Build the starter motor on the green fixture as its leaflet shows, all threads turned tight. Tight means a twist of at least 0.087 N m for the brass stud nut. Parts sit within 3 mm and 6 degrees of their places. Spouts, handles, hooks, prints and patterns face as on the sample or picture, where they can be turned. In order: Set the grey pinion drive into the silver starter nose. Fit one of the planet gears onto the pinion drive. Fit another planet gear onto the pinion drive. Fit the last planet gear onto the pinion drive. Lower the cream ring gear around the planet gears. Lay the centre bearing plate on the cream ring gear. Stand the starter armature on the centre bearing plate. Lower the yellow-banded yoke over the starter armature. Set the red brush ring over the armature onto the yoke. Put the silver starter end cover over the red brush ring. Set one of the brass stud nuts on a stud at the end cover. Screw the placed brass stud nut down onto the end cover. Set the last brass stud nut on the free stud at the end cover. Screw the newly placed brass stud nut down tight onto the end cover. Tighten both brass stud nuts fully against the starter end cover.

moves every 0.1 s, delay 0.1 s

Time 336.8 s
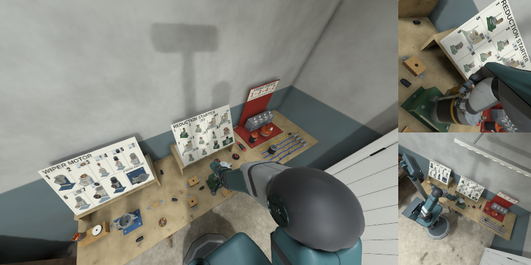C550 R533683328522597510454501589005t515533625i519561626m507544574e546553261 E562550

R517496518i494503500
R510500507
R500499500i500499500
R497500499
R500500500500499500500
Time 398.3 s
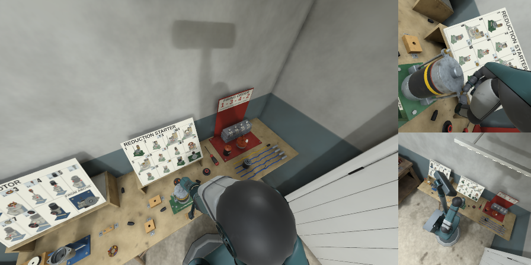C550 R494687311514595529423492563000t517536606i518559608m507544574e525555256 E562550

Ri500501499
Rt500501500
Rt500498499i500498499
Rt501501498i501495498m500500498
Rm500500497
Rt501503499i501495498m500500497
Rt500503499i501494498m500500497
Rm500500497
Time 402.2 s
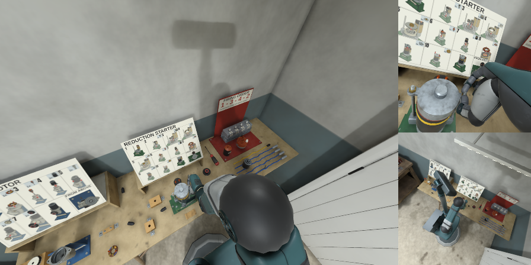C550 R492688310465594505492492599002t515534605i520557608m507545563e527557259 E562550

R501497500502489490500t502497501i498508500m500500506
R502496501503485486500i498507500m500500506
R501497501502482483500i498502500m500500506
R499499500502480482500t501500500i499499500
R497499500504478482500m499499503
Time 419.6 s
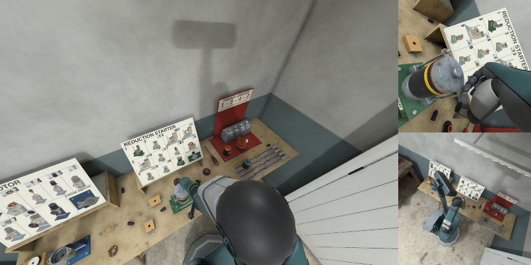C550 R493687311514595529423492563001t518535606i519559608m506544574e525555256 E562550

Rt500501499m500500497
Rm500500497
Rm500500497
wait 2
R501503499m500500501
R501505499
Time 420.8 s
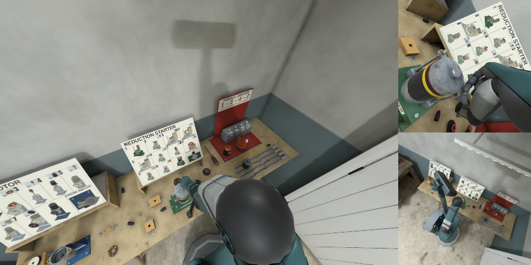C550 R493688311510597522430491570000t518536605i519557606m506543570e525555256 E562550

R502503499491514509500
R502503499492515510500
R502503498493515511500t501502500
R502503498493515511500i501496499
R502503498494515511500t501503499m500500499
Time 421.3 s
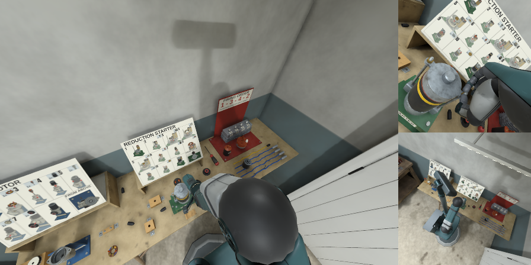C550 R493688310496600508452491587000t518536605i519557607m506543570e526555257 E562550

R502503498494515512500t501503499i501495498
R502503498495516512500t501504499i500494498
R502503498495515512500i501493497m500500499
R502503498496515512500t502505498
R502503499497514512500
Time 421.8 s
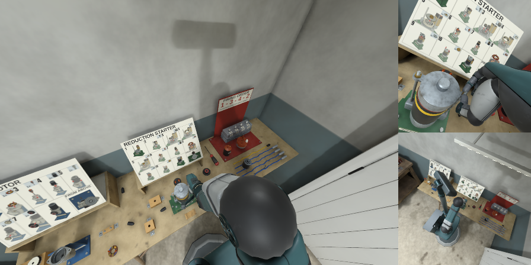C550 R492688310476597503478492597000t517536605i519558608m506544569e526556258 E562550

R501503498498512511500t502506498i501491496m500500499
R501503499499509509500
R501503499499506506500t503507497i502490494m500501498
R501504499499503503500
hold
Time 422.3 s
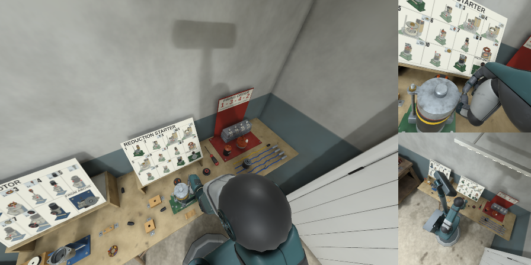C550 R492688310464593505493492599000t517536604i520558608m506544567e526557259 E562550

R500503499t503508497i501488494m500500499
hold
Rt502507498i501490495
R500501499t501502499i500497498
R500499499t500499500i500501500m500500501
R499498499t500496500i500503500
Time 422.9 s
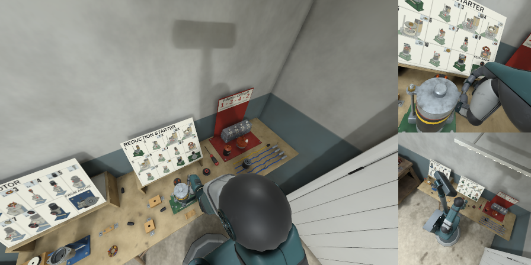C550 R492688309464593505493492599000t518536604i520558608m506544566e526557259 E562550

Ri500503500
R501499500500498498500t500498500
R501499501501496495500t500499501i498502500m500500503
R500498501502492492500t500499502m500499505
R499497500502489489500i498501500m500499505
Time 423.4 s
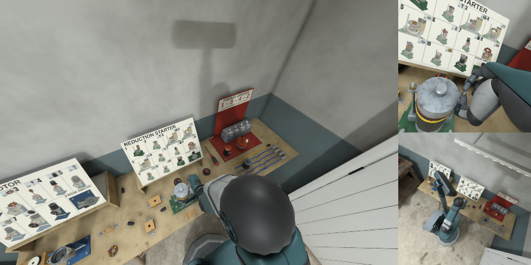C550 R493688309470595504487492599005t518533605i519562608m506544570e527556258 E562550

R499497500502485486500t500499501m500500504
R499498500502483484500t500499500
R499499500502482484500t500499500m500500502
R499499500503481485500
R499499500504481485500
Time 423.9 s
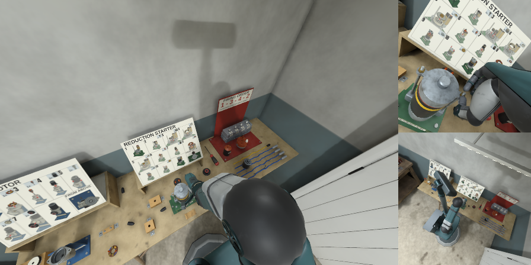C550 R493687310495600503456495590006t518532606i518563608m506543574e527554256 E562550

R499499500505481486500
R499500500505482488500
R500500499505485490500
R500500499504489493500
R500500500502493495500
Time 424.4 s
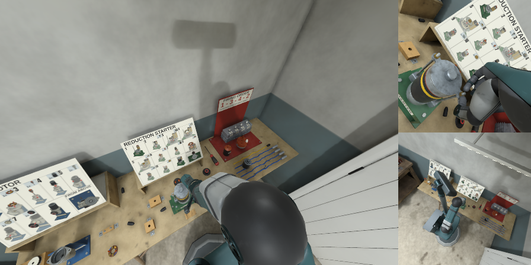C550 R494687310513598513432499573006t518532606i518563608m506543574e526553255 E562550

R500500500501496497500
hold
hold
R500492499
R500484500
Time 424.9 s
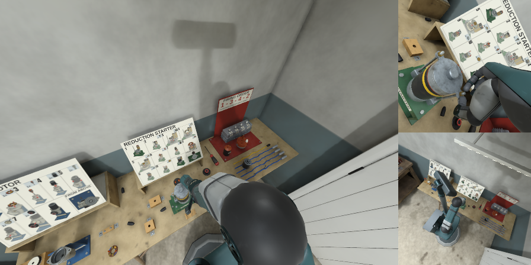C550 R494686310515598514429501571006t518532606i518563608m506543574e526553254 E562550

R500479500
R500481499
R500488500
hold
hold
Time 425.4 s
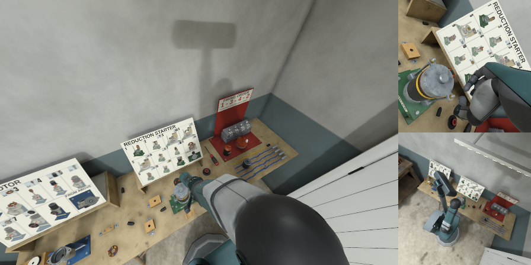C550 R494678310515598514429501571006t518532606i518563608m506543574e529548249 E562550

hold
B500500501
B500500511
B500500528
R499500499 B500500547
B500500556
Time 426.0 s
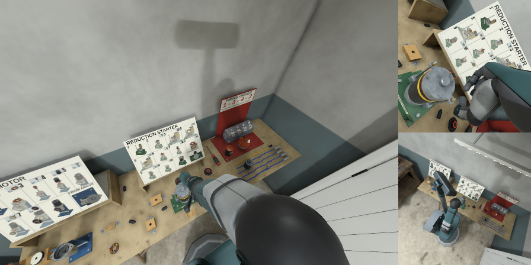C550 R493678310515598514429501571006t518532606i518563608m506543574e528548248 E562550

B500500556
B500500544
B500500527
hold
R501500500
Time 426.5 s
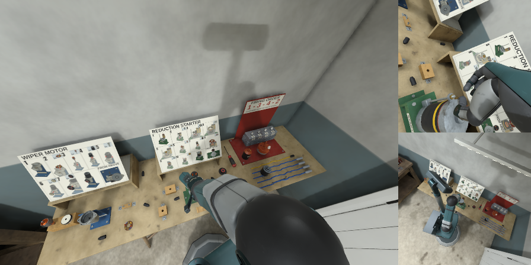C550 R494678310515598514429501571006t518532606i518563608m506543574e529548249 E562550

hold
hold
hold
R501505501
R502510502
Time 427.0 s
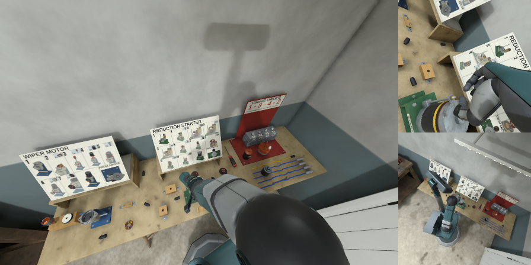C550 R494679310515598514429501571006t518532606i518563608m506543574e529549249 E562550

R502513502
R501514501501501501500
R501513500
R501511500
R500507500
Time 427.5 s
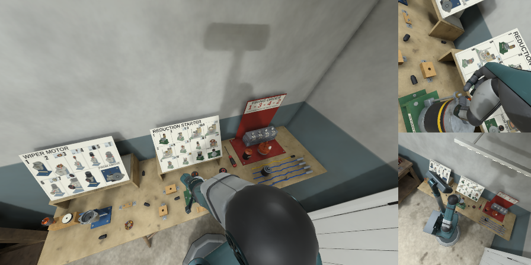C550 R494685311515598515430500571006t518532606i518563608m506543574e527553254 E562550

hold
hold
hold
R501500500502498499500
R500500500504497499500
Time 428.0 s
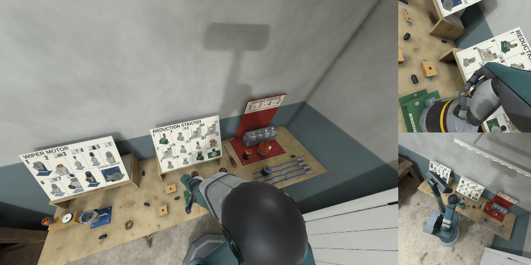C550 R494686311515598516429499571006t518532606i518563608m506543574e526553255 E562550

R500500499506495499500
R500501498508494499500
R500502499508494499500
R500503499506496499500
hold
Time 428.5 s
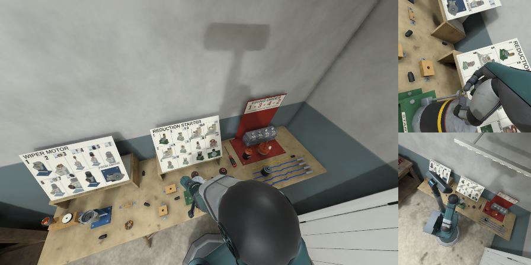C550 R494687311514595529423493564006t518532606i518563608m506543574e525555256 E562550

hold
hold
Rt500505500i500495500
hold
Ri501494499
Ri501494499
